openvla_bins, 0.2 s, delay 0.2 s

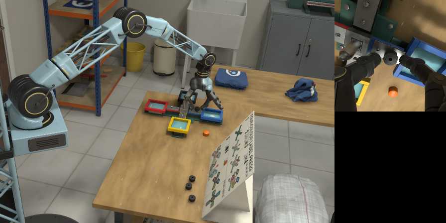R 159 -29 2076, -10 86 51, 98 0 19, 33, tips 0 -29 176, 30 124 157, 0 27 178, -30 121 161. Base. Camera 1117, 7 -85 -52

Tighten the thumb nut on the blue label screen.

128 130 129 132 76 96 56 128 128 128 128 128 128 128 128 128 128 128 128 128 128 128
